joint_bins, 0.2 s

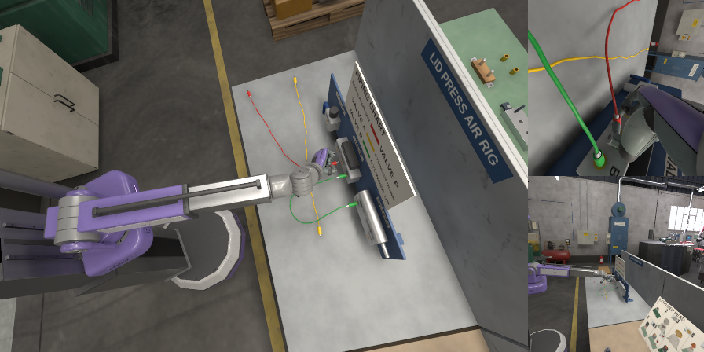R joints 17 84 221 43 -49 -136, 880 -164 80, 73 -32 -60, 23 95 -23, 0, tips 18 38 103, 19 61 105, 7 32 69, -8 28 62, -17 31 55. Torso joints 691. Base. Camera 628 -396 980, 0 34 -94, 88 -44 -16

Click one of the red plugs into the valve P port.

128 128 128 128 128 128 0 128 128 128 128 128 128 128 129 129 128 128 128 128 128 129 128 128 128 128
